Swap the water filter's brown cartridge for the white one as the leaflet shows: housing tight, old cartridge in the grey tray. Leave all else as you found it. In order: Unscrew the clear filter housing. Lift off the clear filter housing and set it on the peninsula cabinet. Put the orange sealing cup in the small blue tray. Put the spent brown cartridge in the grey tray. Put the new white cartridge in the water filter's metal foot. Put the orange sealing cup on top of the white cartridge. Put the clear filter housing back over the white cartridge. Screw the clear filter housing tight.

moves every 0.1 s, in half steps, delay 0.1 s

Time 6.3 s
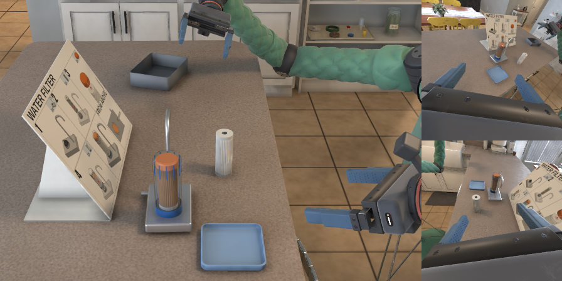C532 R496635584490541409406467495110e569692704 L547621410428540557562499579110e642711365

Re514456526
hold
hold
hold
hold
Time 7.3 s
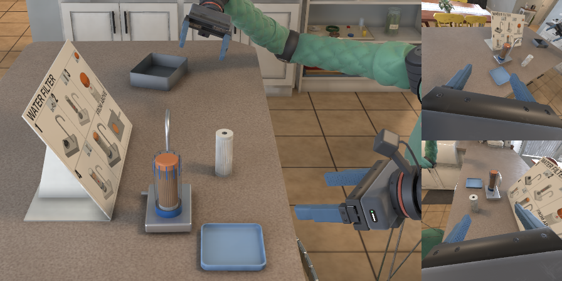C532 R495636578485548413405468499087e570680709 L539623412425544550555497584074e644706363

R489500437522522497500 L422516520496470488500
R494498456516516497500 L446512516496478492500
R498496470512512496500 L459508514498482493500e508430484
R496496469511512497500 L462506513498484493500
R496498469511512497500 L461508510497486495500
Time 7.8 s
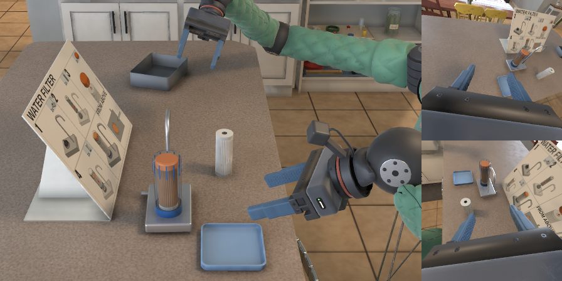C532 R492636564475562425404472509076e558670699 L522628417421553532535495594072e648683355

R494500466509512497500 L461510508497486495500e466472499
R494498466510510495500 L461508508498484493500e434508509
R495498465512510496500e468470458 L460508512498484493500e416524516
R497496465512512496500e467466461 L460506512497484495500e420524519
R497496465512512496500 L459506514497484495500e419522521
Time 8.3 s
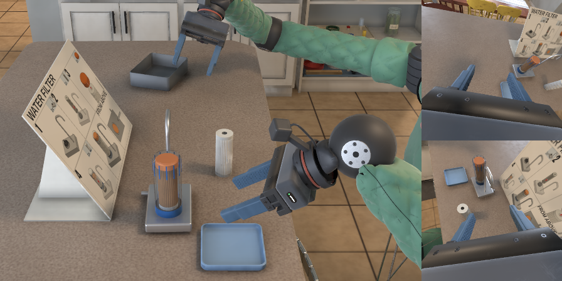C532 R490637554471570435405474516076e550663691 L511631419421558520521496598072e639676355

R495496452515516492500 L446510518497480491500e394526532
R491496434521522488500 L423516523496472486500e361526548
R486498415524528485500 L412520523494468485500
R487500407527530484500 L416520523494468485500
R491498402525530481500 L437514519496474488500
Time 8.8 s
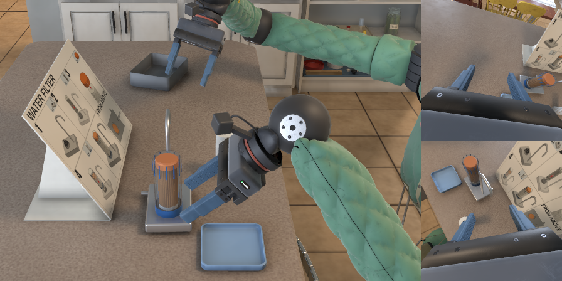C532 R486637537468583454407481530076e539649673 L492636423426567500499498600072e612681364

R492498404525530481500 L459506514498482493500
R495502403524530479500 L480500510499488497500
R494504399525532477500 L494498506498494499500
R492510398522532473500e476456340
R491512400520532473500e492442354
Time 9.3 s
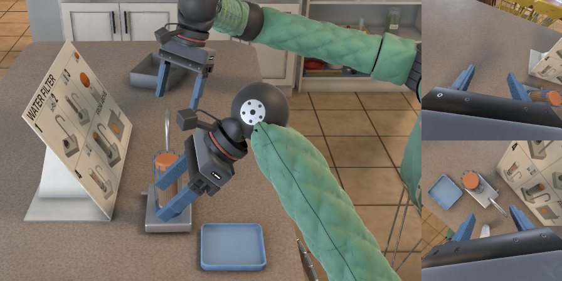C532 R483638511478596482415490552076e528633637 L484638425430571490486500599072e597680372

R494516410517530474500e503436366
R497514421515528475500e508444374
R498514438511522480500e506474392
R497508459506514487500e505492422
R499504478502508494500e504492449
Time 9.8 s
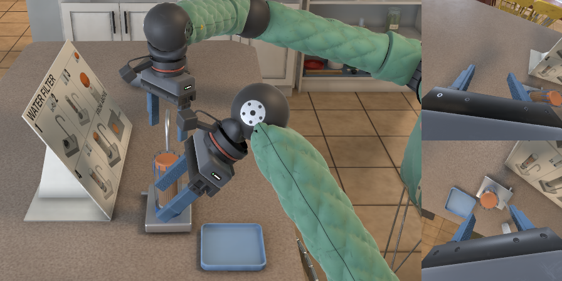C532 R481643489498600499429499570076e528618606 L484638425430571490487500599072e596680372

R502500494501504498500
R504496501
hold
L502496501
hold
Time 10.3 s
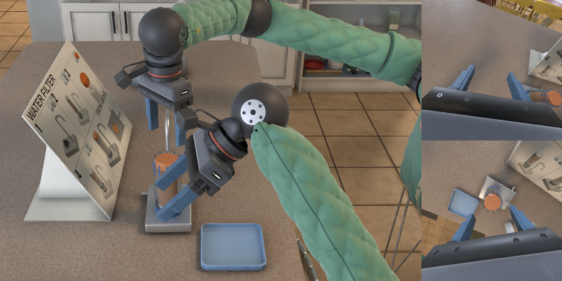C532 R481644487500600500430500572076e529616602 L484638425430571490487500599072e596680372

hold
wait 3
R503496503 L503494503
R504494506 L504492506
hold
hold
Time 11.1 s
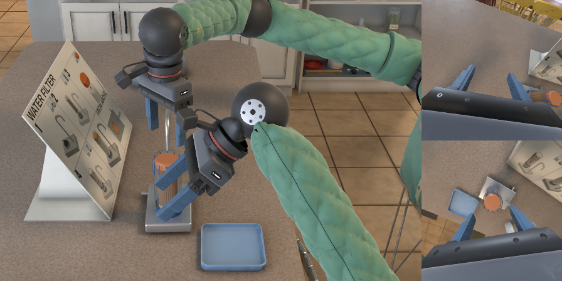C532 R481644487500600500430500572076e529616602 L484637426430571490487500599072e596680372

hold
hold
Le506492496
Le520474484
Le526460479
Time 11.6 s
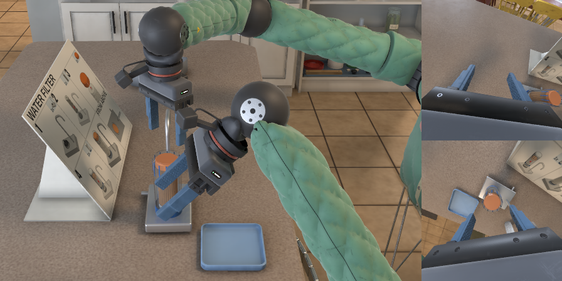C532 R481643487500600500430500572076e529616602 L484637426430571490486500599072e597679372

Le523460482
Le522460484
R501496503 Le525462483
Le522462486
Le518462489
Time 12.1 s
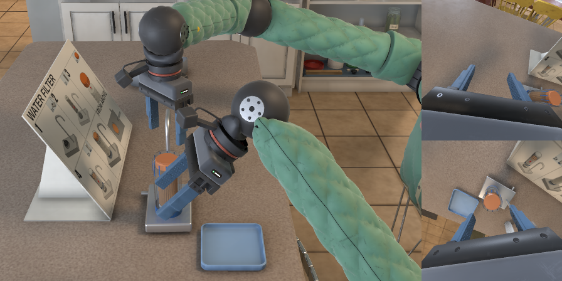C532 R481643488500600500430500572076e529616602 L484637426430571490486500599072e604667366

Le518464489
Le515466492
Re499506485 Le513470494
Le514466496
Le515472494
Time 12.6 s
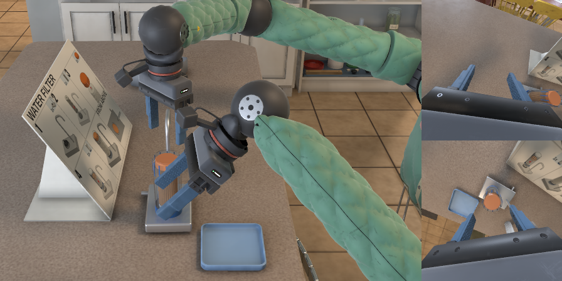C532 R481643488500600500430500572076e529615602 L484637426430571490486500599072e610657363

Le509472497
Le507478498
hold
hold
hold
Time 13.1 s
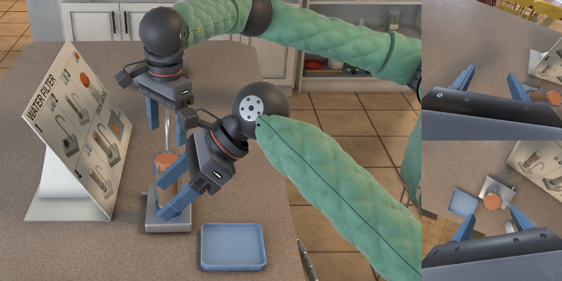C532 R481643488500600500430500572076e529616602 L484637426430571490486500599072e614650362

hold
R501518503500540500500
R501538504500582500500
R499546504500600500500
R499546504500604500500
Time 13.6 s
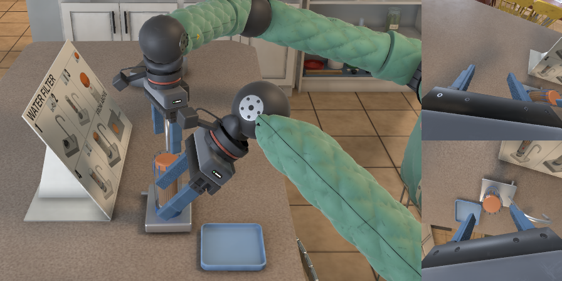C532 R481649488500600500462500592076e529616603 L484637426430571490487500599072e614650362

R501542503500600500500
R501542503500602500500
R502538501499602502500
R502536501500602500500
R504530501500602500500
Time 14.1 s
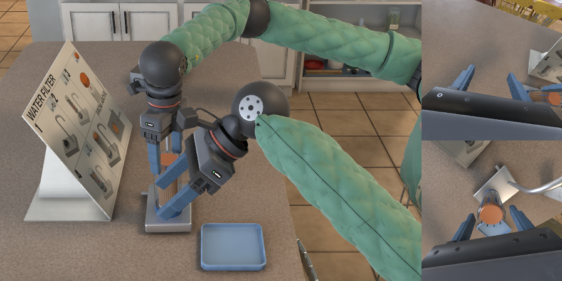C532 R480661488500600500551500586076e528618605 L484637426430571490487500599072e614650362

R503524503500596500460
R503512503500560500460
R501502503500522500460
R501496503500504500460
R503496503499500502490
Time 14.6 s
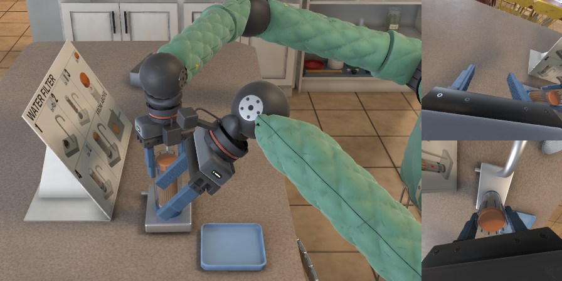C532 R480665488500600500588500547058e528617605 L484637426430571490487500599072e614650362

R503496503499500502490
R501496503500500500490
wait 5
R503496503500454500500
R505496504500408500500
R505496504500386500500
R505496504500384500500
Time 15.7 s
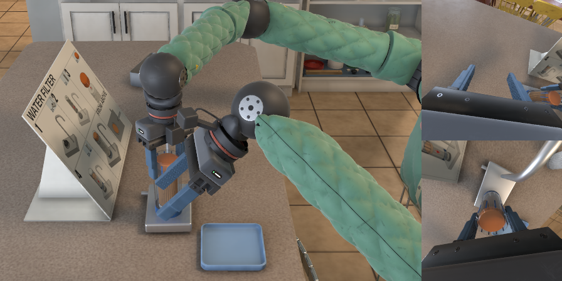C532 R480665488500600500570500572058e528619605 L484637426430571490487500599072e614650362

R505496504500384500500
R505496504500384500500
R505496504500384500500
R505496504500386500500
R504496506500384500500
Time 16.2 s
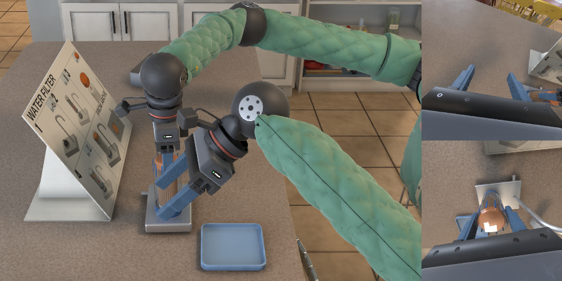C532 R480665487500600500472500596058e526624606 L484637426430571490486500599072e614650362

R504496506501384498500
R504496506501384498500
R504496506501384498500
R504496506501384498500
R504496506500384500500
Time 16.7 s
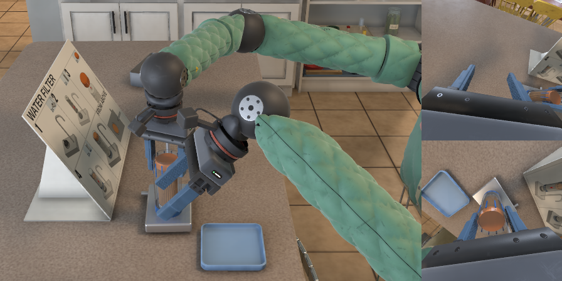C532 R480665487500600500403500524058e525629605 L484637426430571490487500599072e614650362

R504496506500384500500
R503496505502384501500
R503496505502384501500
R503496505502384501500
R503496505502386501500
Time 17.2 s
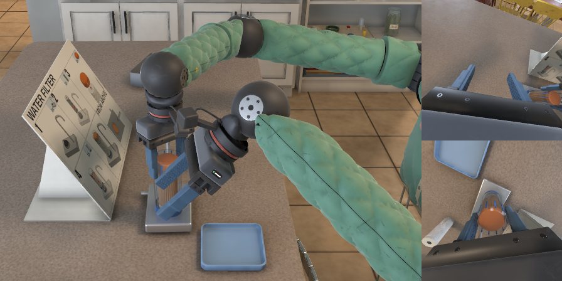C532 R480665487500600500431500428058e525632605 L484637426430571490487500599072e613650362

R503496505502382501500
R503496505502384501500
R503496505502390501500
R503496505502416501500
R503496505502444501514
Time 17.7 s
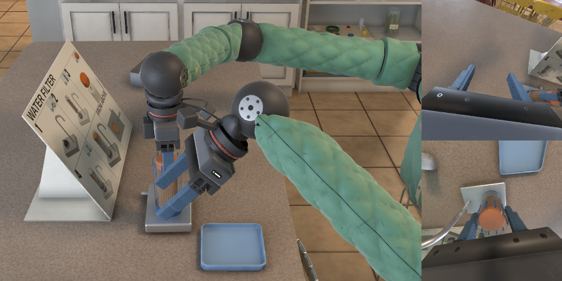C532 R481665488500600500526500403058e524635605 L484637426430571490487500599072e613650362

R503496505502474501500
hold
hold
R502496501500500500500
hold
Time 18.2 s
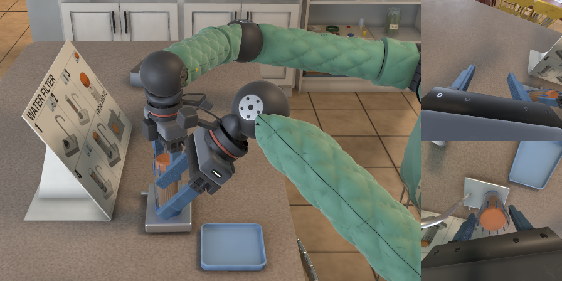C532 R480665488500600500549500413072e524635605 L484637426430571490487500599072e613650362

hold
R503498503
hold
R503496503500508500500e502494488
R503496503500546500500e507466492
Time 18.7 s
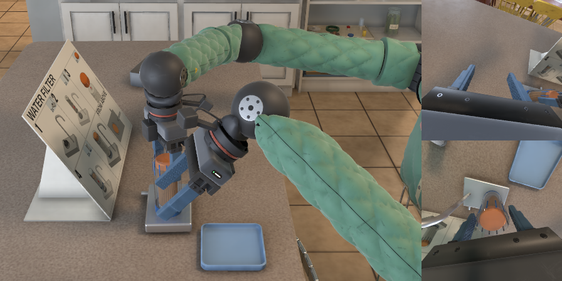C532 R480665488500600500549500413072e524635604 L484637426430571490487500599072e614650362

R503494503499588502500
R503494503500612500500
R502498501500614500500e503490484
R501498503500616500500
R501496503499614502500
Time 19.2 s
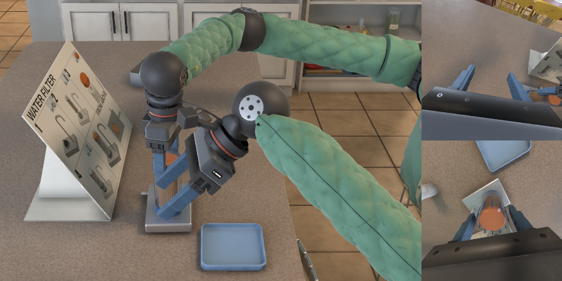C532 R480665488500600501468501405072e526627605 L484637426430571490487500599072e614650362

R503496503498614499500
R503496503500614500500
R501496503500614500500
R502494501499616502500
R503496503499616502500e505484485
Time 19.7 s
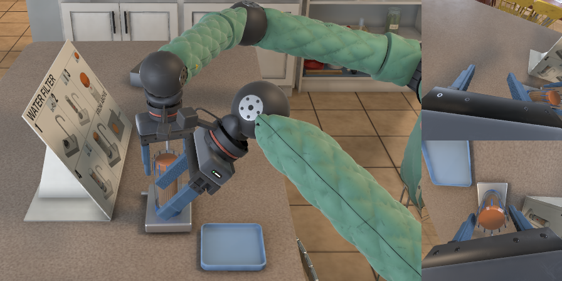C532 R480664488500600500402500480072e527623605 L484637426430571490487500599072e614650362

R503496503500618500500
R503494503500616500500
R502496501500616500500
R501496503499614502500
R501496503499614502500
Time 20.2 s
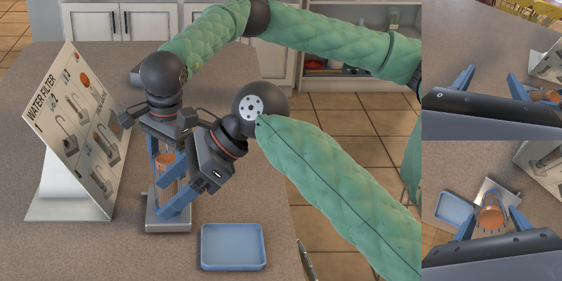C532 R481664488500600501433500575072e528617605 L484637426430571490487500599072e614650362

R503494503499616502500
R504498501500616500500e507482479
R503496503500616500500
R501496503500614500500
R501496503500614500500
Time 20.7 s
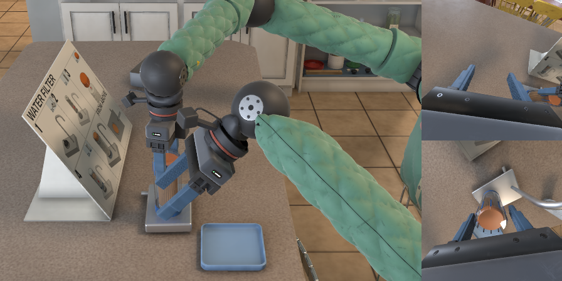C532 R481664488500600501531499595072e531610605 L484637426430571490487500599072e614650362

R504494501497612501500
R503496503499584502500
R503496503500552500460
R502500501500524500460
R501500503500508500460
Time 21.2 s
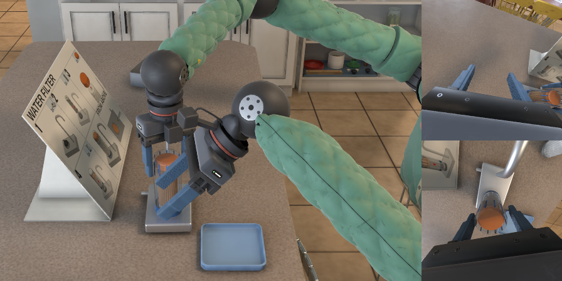C532 R481664488500600500588500548072e533604604 L484637426430571490487500599072e614650362

R501500503500502500460
R503500503500500500490
R503500503500500500490
R503500503500498500490
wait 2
R503500503500454500500
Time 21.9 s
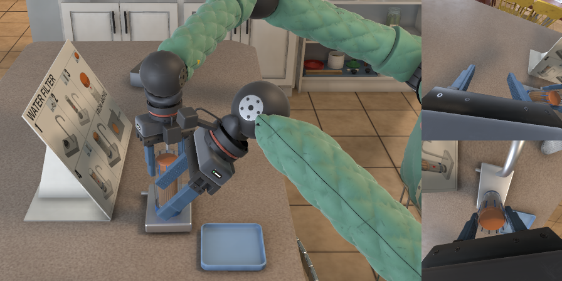C532 R480664488500600500588500547058e533604604 L484637426430571490487500599072e613650362

R503498503500406500500
R505498504500386500500
R505498504500384500500
R505498504501384498500e487538487
R505498504501384498500
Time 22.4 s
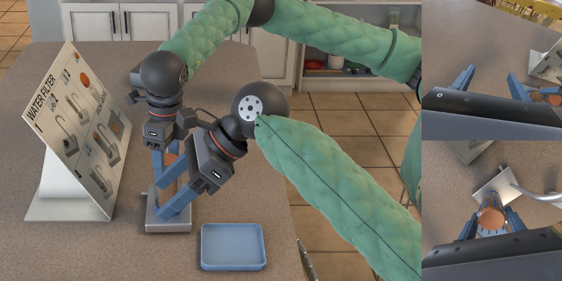C532 R480664488499600500524500597058e531610605 L484637426430571490487500599072e614650362

R505498504501384498500
R504498506501382498500
R504498506501384498500
R504498506503384499500
R504498506503382499500
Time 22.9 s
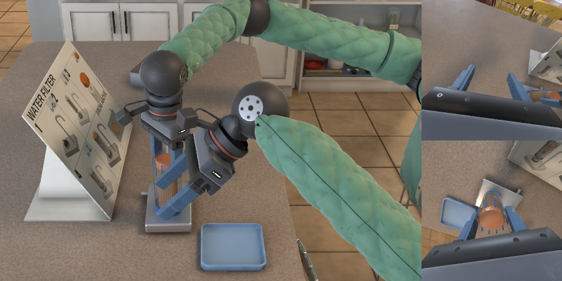C532 R480664487500600500429500570058e529617606 L484637426430571490486500599072e614650362

R504498506502382501500
R504498506502384501500e494526481
R503498505502382501500
R503498505502380501500
R503498505500382500500
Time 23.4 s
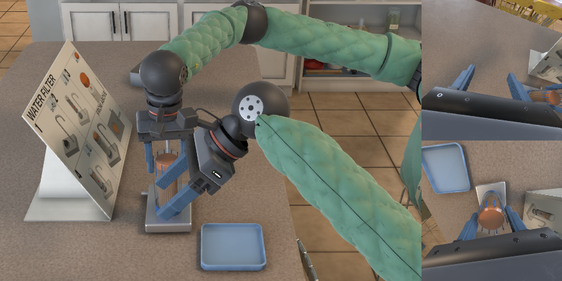C532 R480664487500600500404500473058e527622606 L484637426430571490487500599072e613650362

R503498505500384500500
R503498505500380500500
R503498505500380500500
R503498505500384500500
R503498505500384500500
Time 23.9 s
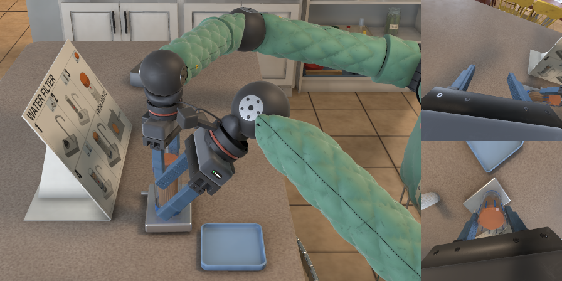C532 R480664487500600500475500403058e526627605 L484637426430571490487500599072e613650362

R503498505500386500500e497516484
R503498505500412500500
R503498505500446500514
R503498505500472500500
hold
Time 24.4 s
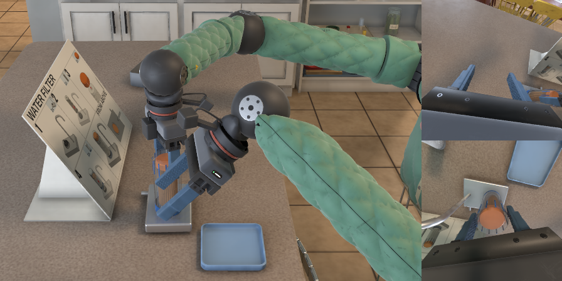C532 R480664488500600500547500412072e525629605 L484637426430571490487500599072e613650362

hold
hold
hold
hold
hold
R502498501
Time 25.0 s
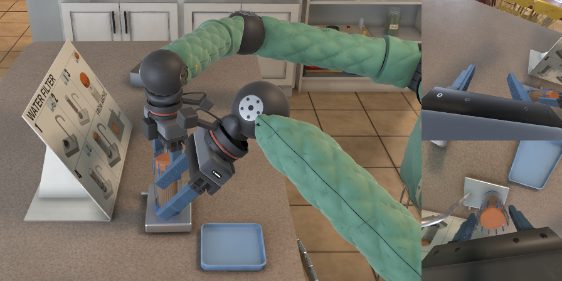C532 R480664488500600500549500413072e525630605 L484637426430571490487500599072e614650362

hold
hold
hold
R503496503500546500500
R503496503500594500500
R503496503500614500500
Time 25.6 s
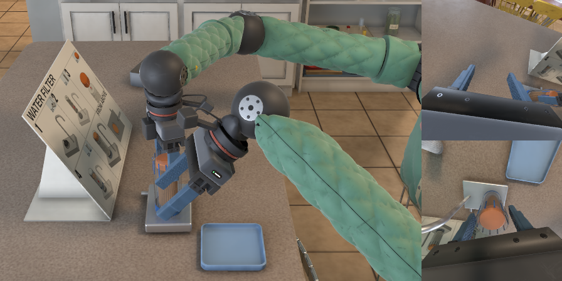C532 R480664488500600500530500405072e525629605 L484637426430571490487500599072e614650362

R501496503500616500500
R501496503499616502500
R504496501499614502500
R504496501500616500500
R503496503500616500500
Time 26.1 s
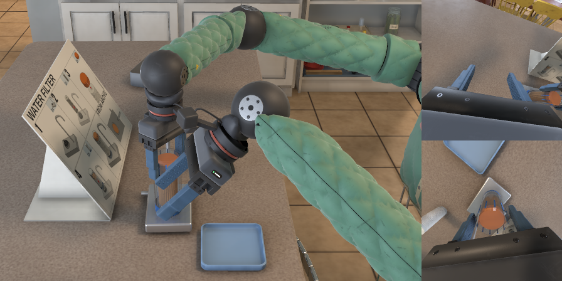C532 R481664488500600500432500427072e526626605 L484637426430571490487500599072e614650362

R501496503500614500500e505484485
R501494503499614502500
R503494503499616502500
R503496503500616500500
R501496503498616499500
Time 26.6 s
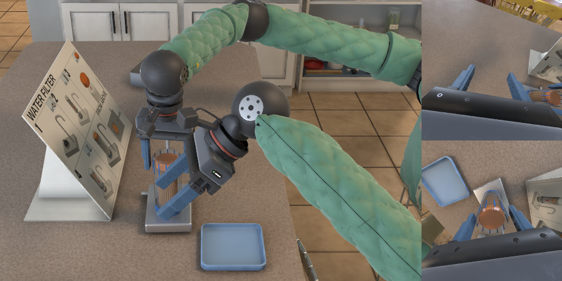C532 R481664488500600501403500522072e528620605 L484637426430571490487500599072e614650362

R502498501499612502500
R501496503499616502500
R503496503500614500500
R503494503500614500500
R504496501500618500500e507482479
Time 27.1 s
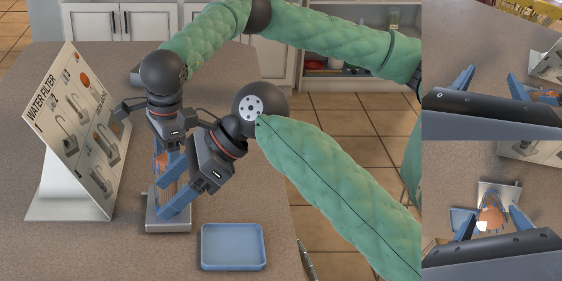C532 R480664488500600500469500595072e529615605 L484637426430571490487500599072e614650362

R502496501500616500500
R501496503500616500500
R503496503499614502500
R503496503499608502500
R501496503500586500500
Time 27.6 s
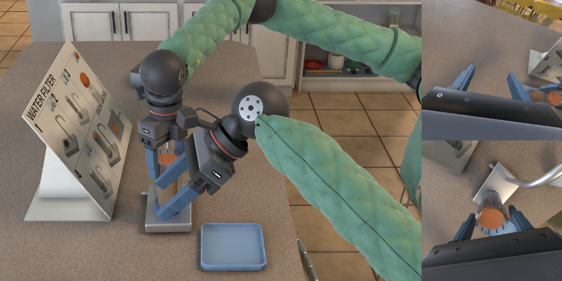C532 R481664488500600500567500574072e532608604 L484637426430571490487500599072e614650362

R501496503500554500460
R501498503500526500460
R503502503500508500460
R503500503500500500460
R503500503500498500490
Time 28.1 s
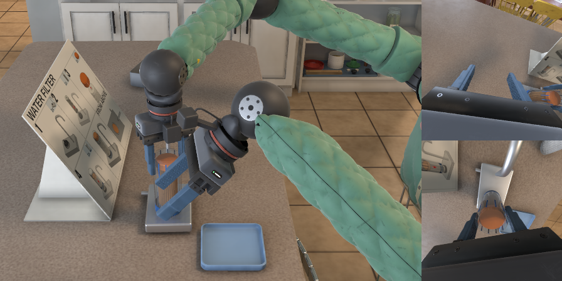C532 R480664488500600500588500547058e533604604 L484637426430571490487500599072e614650362

R503500503500498500490
R503500503500500500490
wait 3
R503500503500452500500
R503500503500406500500
R503500503500384500500e485540489
R503500503500382500500
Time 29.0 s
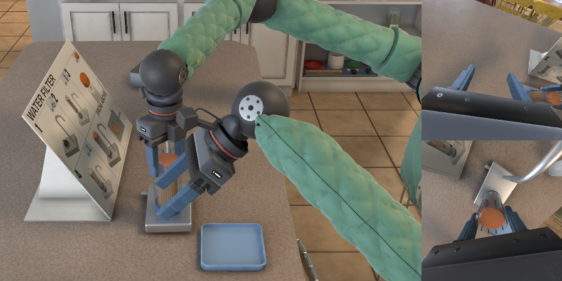C532 R480664488500600501562500578058e532607604 L484637426430571490487500599072e613650362

R503500503500382500500
R503500503501384498500
R503500503501382498500
R503500503501382498500
R503500503501382498500
